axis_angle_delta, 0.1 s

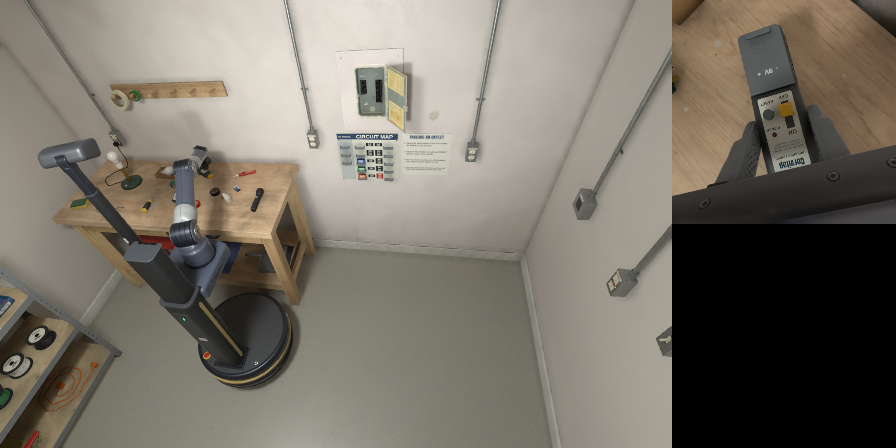R 740 325 939, 24 45 -86, 88 -47 0, 47. Base. Camera -835 -1042 2306, 64 22 -74, 19 -97 -13

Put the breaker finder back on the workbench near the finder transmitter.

position: 0.0 0.0 -0.6; rotation: 0.90 -0.43 -0.09 0.1; gripper: 3.8
